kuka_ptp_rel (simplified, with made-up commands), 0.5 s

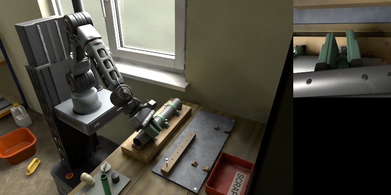R joints 13 18 120 -90 -17 -107, 564 -57 69, 69 15 -71, 20 -98 -1, 17. Torso joints 344. Base. Camera 961 -568 612, -55 66 -51, 79 61 -7

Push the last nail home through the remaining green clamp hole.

PTP_REL {A1 0.93, A2 -2.77, A3 -3.03, A4 -14.57, A5 -1.07, A6 15.08}
GRIP(23.3)
